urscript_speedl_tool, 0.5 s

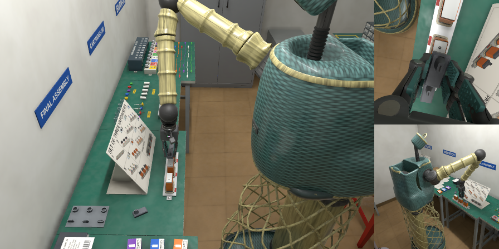R -79 967 1070, 0 100 1, -100 0 6, 30. Base. Camera 1104, 0 60 80, 100 0 0

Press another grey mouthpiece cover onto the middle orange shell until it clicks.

speedl(in_tool([0.025, -0.003, 0.052, 0.00, 0.00, -0.08]), a=5)
rq_move(217)
set_base([0.000, 0.000, 0.000])
